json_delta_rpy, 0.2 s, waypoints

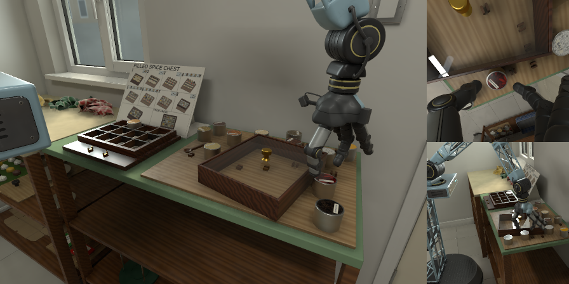R 678 -324 98, 2 0 -100, 96 -28 2, 66, tips 0 -46 176, 30 125 157, 0 43 178, -30 125 157. Base. Camera 94 -457 381, 69 60 -40, 65 -76 0

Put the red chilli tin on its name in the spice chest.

{"arm": {"position": {"x": 0.0, "y": 0.0, "z": -2.0}, "rotation": {"roll": 0.0, "pitch": -0.2, "yaw": 0.9}, "thumb": {"thumb_x": 0.0, "thumb_y": 0.3, "thumb_z": 0.0}, "index": {"index_x": 0.0, "index_y": -0.1, "index_z": 0.1}, "middle": {"middle_x": 0.0, "middle_y": 0.3, "middle_z": 0.0}, "ring": {"ring_x": 0.0, "ring_y": 0.1, "ring_z": -0.1}}, "base": {"forward": 0.2, "left": 0.0, "turn_left": 0.0}}
